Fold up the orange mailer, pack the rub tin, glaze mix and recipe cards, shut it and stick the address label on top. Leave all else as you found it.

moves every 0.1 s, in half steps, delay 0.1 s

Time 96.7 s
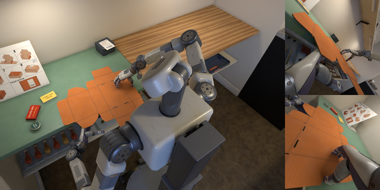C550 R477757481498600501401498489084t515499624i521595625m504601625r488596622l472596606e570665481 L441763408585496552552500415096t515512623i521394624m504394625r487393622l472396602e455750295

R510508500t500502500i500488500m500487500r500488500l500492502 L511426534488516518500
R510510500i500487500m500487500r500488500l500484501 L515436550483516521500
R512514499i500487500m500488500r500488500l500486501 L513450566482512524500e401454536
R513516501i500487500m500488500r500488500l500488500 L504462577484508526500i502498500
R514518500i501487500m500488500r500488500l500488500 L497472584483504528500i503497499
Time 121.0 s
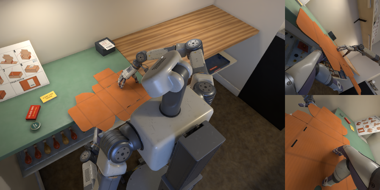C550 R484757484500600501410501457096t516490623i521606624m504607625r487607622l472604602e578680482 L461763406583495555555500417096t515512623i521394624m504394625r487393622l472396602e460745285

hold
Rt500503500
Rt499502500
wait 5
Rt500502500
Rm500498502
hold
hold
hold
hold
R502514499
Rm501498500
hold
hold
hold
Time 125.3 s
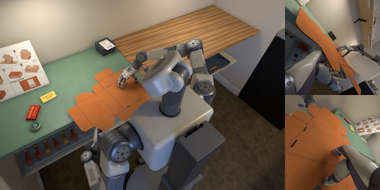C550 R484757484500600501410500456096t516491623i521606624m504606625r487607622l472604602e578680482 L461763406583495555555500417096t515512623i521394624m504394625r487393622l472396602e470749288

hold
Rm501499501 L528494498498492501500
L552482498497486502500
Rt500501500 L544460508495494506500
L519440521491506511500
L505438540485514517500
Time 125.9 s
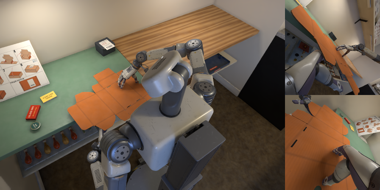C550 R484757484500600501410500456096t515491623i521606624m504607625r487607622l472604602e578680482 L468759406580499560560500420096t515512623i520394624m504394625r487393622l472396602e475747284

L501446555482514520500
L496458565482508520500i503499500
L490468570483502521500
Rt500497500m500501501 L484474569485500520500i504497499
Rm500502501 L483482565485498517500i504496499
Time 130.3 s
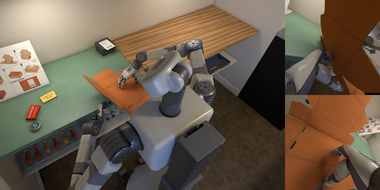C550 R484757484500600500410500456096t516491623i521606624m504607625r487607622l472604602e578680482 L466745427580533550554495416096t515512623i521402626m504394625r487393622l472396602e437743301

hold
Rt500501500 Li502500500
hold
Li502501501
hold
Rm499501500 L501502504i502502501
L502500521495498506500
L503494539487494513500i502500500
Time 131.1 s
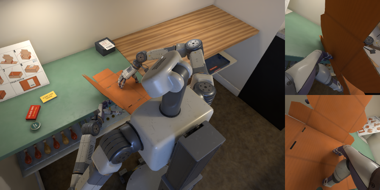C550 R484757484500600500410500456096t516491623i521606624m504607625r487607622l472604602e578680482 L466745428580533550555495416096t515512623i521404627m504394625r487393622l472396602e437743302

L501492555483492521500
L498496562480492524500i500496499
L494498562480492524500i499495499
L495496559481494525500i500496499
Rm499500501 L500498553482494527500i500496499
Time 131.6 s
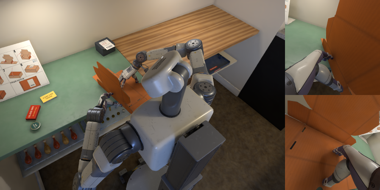C550 R484757484500600500410501456096t516491623i521606624m504607625r487607622l472604602e578680482 L465743441567555549562495422096t515512623i521404627m504394625r487393622l472396602e440751320

L510502546482494527500i501495499
L519506538483492528500i501495498
L524508535483492528500
L526510531484494526500i502498499
Rt500501500m500500501 L525512529482496524500i502500501
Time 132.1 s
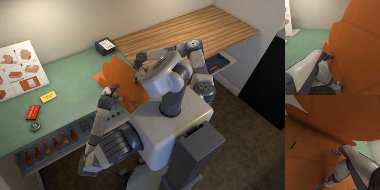C550 R484757484500600500410500456096t516491623i521606624m504607625r487607622l472604602e578680482 L467744451547576544568501427096t515512623i520399625m504394625r487393622l472396602e442752342

L518512519487498516500i502502501
hold
L502506503498502501500i501501500
Li501503501
Rt499501500 Li500504501
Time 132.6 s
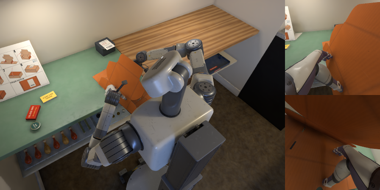C550 R484757484500600500410500456096t516491622i521606624m504607625r487607622l472604602e578680482 L470745454538583540569503428096t515512623i521398625m504394625r487393622l472396602e444752351

hold
L501504502
Li500505501
Li500506502
Li500506502
Li500505501
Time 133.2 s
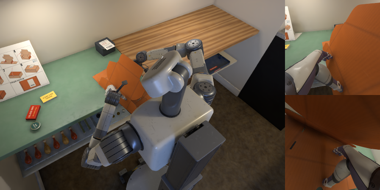C550 R484757484500600500410500456096t516491622i521606624m504607625r487607622l472604602e578680482 L470745454538583540569503428096t515512623i521400626m504394625r487393622l472396602e444752351

Li501503500
Rm499499500 Li501501500
Li501502501
Li500503501
Rm500499501 Li500501500
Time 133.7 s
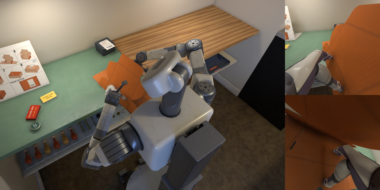C550 R484757484500600500410500456096t515491622i521606624m504607625r487607622l472604602e578680482 L470745454538583540569503428096t515512623i521402626m504394625r487393622l472396602e444752351

Li500500499
Li500499499
hold
Li501500500
Li501501501
Li501502501
Li500503501
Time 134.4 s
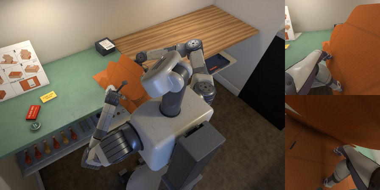C550 R484757484500600500410500456096t516491622i521606624m504607625r487607622l472604602e578680482 L470745454538583540569503428096t515512623i521401626m504394625r487393622l472396602e444752351

hold
hold
Rm500499502
hold
hold
Rm500499501
hold
hold
Li501502500
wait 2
Rm499499500 Li501503501
Li500504501
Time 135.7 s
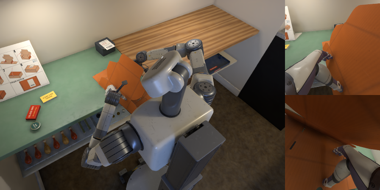C550 R484757484500600500410500456096t515491622i521606624m504606625r487607622l472604602e578680482 L470745454538583540569503428096t515512623i521401626m504394625r487393622l472396602e444752351

hold
Li500504501
Li500504501
Li500504501
hold
hold
hold
hold
Rm500498501
hold
hold
hold
Li501502500
hold
hold
hold
Li501503501
hold
Rm500498502 Li500504501
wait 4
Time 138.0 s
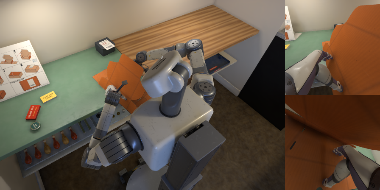C550 R484756484500600500410500456096t515491622i521606624m504606626r487607622l472604602e578680482 L470745454538583540569503428096t515512623i521404627m504394625r487393622l472396602e444752351

Li501503501
Rt500501500
Rm499499500 Li501502500
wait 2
R505506504495504511500t500515504i500488501m500491500r500491500l500495503 L501504504498500501500i500503501
R510500508490508524500t500520502i500485501m500487500r500488500l500492504 L503504508497498502500
R513492513487510531500t500517502i500487500m500488500r500489500l501492504 L506504508495498503500i500503501
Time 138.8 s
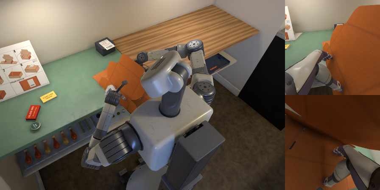C550 R484756484495600498409495458091t515493623i521598626m504601625r487602622l472601604e580681482 L470746454537584540570503428096t515512623i521405627m504394625r487393622l472396602e444752351

R514492510485510535500i500489500m500488500r500489500l501492504 L507506507495500503500i500501500
R512494511486512536500t500511500i500487500m500488500r500488500l500492503 L506508508495500503500i501500500
R512496511486512536500t500509500i500487500m500488500r500488500l500491502 L505506507496500505500i500498499
R517496510487512538500t500509500i500488500m500488500r500488500l500486501 L505506507
R520494511487512538500t500510500i500488500m500488500r500488500l500488500 L506506505497502502500
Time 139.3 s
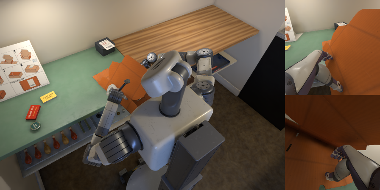C550 R486753487466593489412464469053t515512624i521577625m504581625r487583622l473586609e595692478 L471747455534586537570504429096t515512623i521404626m504394625r487393622l472396602e445752354

R520494511487512538500t500510500i500488500m500488500r500488500l500489500 L507506507495500503500
R517496510490512538500t500509500i500495500m500488500r500488500l500489500 L505506507496500505500
R518498509490512538500t500510500i500495500m500495500r500494500l500489500 L503506505496500505500
R520498511492512537500t500509500i500497500m500495500r500494500l500495500 L503506505i500501501
R518500509492512537500t501514496i500490497m500495498l500496500 L505506504497500502500i500502501
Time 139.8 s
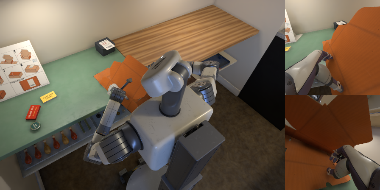C550 R490751488436575485427434482024t515526625i521565626m504565625r487567622l472567609e606706470 L472748457531589535570504429096t516513623i521402626m504394625r487393622l472396602e446751357

R517502508493510532500t500503500i500499500m500497500 L505506504498500504500i500499500
R513506505495508521500t501510497i500495499m500497499 L503508505498500504500i501498499e491494508
R508506504498504508500t502521492i499489496m500495498 L502508503498500504500e481488508
R504506502t500502500i500499500m500499500 L501508502497500502500i501500500e482488505
R504504502t499489503i500507502m500503501 L501510502i500500501e485490503
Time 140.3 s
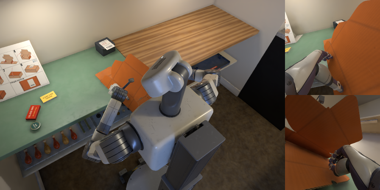C550 R493751490422561487440421490000t516545620i521555623m504559623r487563622l472565609e610716463 L473749457528590533570504429096t516513623i522400625m504394625r487393622l472396602e445750359

R504506502t499487504m500504502 L502514503498500501500t499499500i499501501
R504506502 L502514503i499500500
R504506502 L502516503498500501500i499499499
R504506502 L502518503497500502500
R504506502 L504522502t498497501i500496498
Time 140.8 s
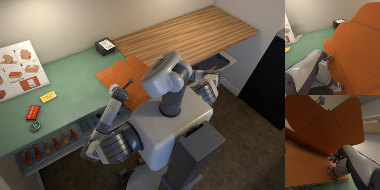C550 R494753490422561487440421489016t515532624i521562625m504562625r487563622l472565609e610716463 L473750458528591532570504429096t516514622i521401626m504394625r487393622l472396602e443748360

R505506504 L504524502i499495498
R503508505 L505528504496500501500t498496501i499493497
R503508505 L505530504494500502500i499493497
R503510505t500498501 L505534504t497496501i499492497
R503510505t500496501 L505536507495500503500t497495501
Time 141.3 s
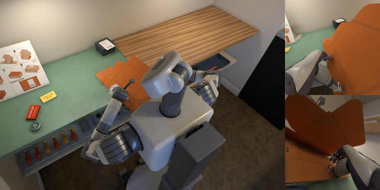C550 R495753490422561487440421489013t515534623i521562625m504562625r487563622l472565609e611717462 L474751458527591531570504428096t516514622i521398625m504394625r487393622l472396602e443748360

R503510505t500495502 Li499493497
R503512505t500494502 Lt496494501i500493497
R503512505t501493502
R503510505t501491502 Lt496493501i500493497
R502510506t501490502 Lt495493501i500493497
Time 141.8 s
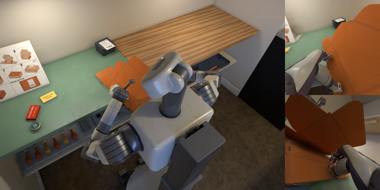C550 R496755490422561487440421489011t515536624i521562625m504562625r487563622l472565609e611717462 L474752458527591531569504428096t517514622i521396625m504393625r487393622l472396602e443749360

Rt500489502 Lt495493501
Lt495493501
Rt500488502 Lt494494501m500502501
Rt500487502
Rt500486502 Lm499503501
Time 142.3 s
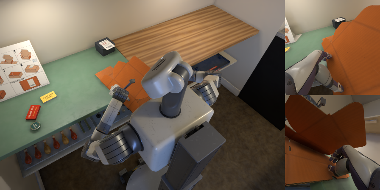C550 R496754490422561487440421489012t515535624i521562625m504562625r487563622l472565609e611717462 L474752458527591530569503428096t516513622i521394624m505392625r487393622l472396602e443749360

Rt500486502
Rt500486502 Lt494493501
Rt499485502 Li501495498
Lt494493501
Rt499485502 Li501497499m499503502
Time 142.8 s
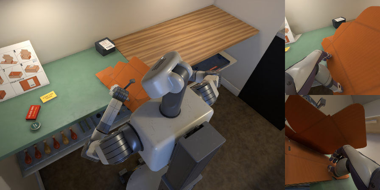C550 R496754490422561487440421489014t516534624i521562625m504562625r487563622l472565609e611717462 L474752458527592530570503428096t515513622i521392623m504392625r487393622l472396602e443749360

Rt499484502 Lm499504502
Li500501500
Li500503501
Rt499484502 Li500503501m498504501
hold
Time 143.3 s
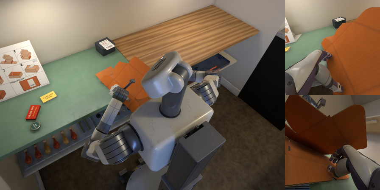C550 R496754490422561487440421489015t515533624i521562625m504562625r487563622l472565609e611717462 L474752458527592530570503428096t515513622i521392623m504393625r487393622l472396602e444749361

Rt499483503 Lm498505501
Li500502501
Lt494494501
Rt498483502 Li499502501
Lm500505501
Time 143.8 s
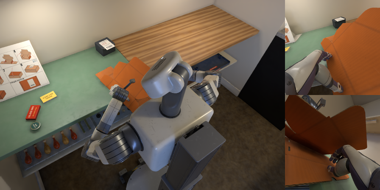C550 R496754490422561487440421489015t516532624i521562625m504562625r487563622l472565609e611717462 L474752458527592530570503428096t515514622i521394624m503393625r487393622l472396602e444749361

hold
Rt498482502 Lm500504501
hold
Lm500504501
hold
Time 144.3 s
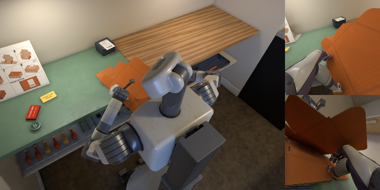C550 R496754490422561486440421489015t516532624i521562625m504562625r487563622l472565609e611717462 L474752458527592530570503428096t515514622i521394624m503394625r487393622l472396602e444749361

Rt497482502
Lm500504501
Rt497481502 Lt494493500
hold
Lt493493500
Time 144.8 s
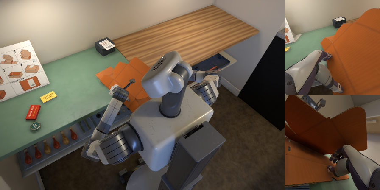C550 R496754490422561486440421489016t515532624i521562625m504562625r487563622l472565609e611717462 L474753458527592530570503428096t515514622i521394624m504393625r487393622l472396602e444749361

Lt496494501m500504501
Lt498494501i500501500
Rt497481501 Lt499494501
hold
Lt500494501m500505501
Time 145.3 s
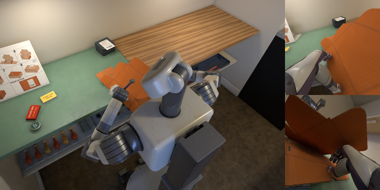C550 R496754490422561486440421489016t515531624i521562625m504562625r487563622l472565609e611717462 L474753458527592529569503428096t512512622i521395624m504393625r487393622l472396602e444749360

Lt501494501
hold
Li501501500
hold
Lm499505501
Rt498483502 Li500502501
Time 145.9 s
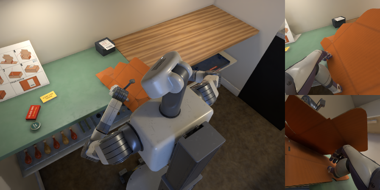C550 R496754490422561486440421489017t515531624i521562625m504562625r487563622l472565609e611717462 L474753458527592529569503428096t513512622i522395624m505393625r487393622l472396602e443749360

Lt501494501i500504501
Li499505502
Rt498484502 Li499506502
Lt502494502i499506502
Li500506502
Li500506501
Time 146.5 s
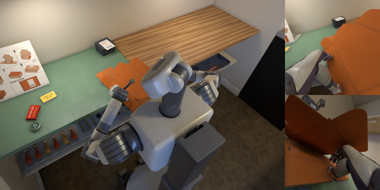C550 R496754490422561486440421489017t515531624i521562625m504562625r487563622l472565609e611717462 L473753458527592529569503428096t514513621i521398625m504395626r487393622l472396602e443749360

Rt498485503 Lm500502501
Li499504500m500501500
Li499505501m500500499
Li499507502
Lt502494501m500498500
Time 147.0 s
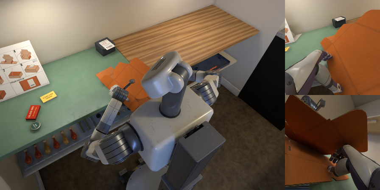C550 R496754490422561487440421489016t515532625i521562625m504562625r487563622l472565609e611717462 L473753458527592529569503428096t514513622i521399625m504397625r487393622l472396602e443749360

Rt497485501 Lt503494501m500497500
Li500506501
hold
Li500505501
Li500506501
hold
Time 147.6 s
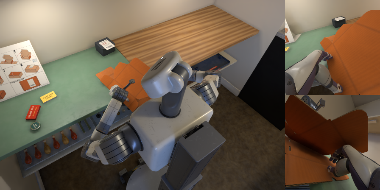C550 R496754490422561486440421489016t515532624i521562625m504562625r487563622l472565609e611717462 L473753458527592529569503428096t515513622i521400626m504394625r487393622l472396602e443749360

Rt498485501
Li500507502
Lt503494502i500508502
hold
L506520505i500508502
Rt499486502
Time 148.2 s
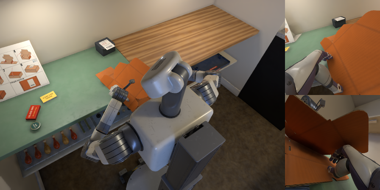C550 R496754490422561486440421489017t515531624i521562625m504562625r487563622l472565609e611717462 L473753458527592529569503428096t515514622i521401626m504394625r487393622l472396602e443749360

Li500507501
Li500506501
Li500505501
Rt499487503 Lt501494501i500506501
Li500505501
hold
Lt501494501i499506501
hold
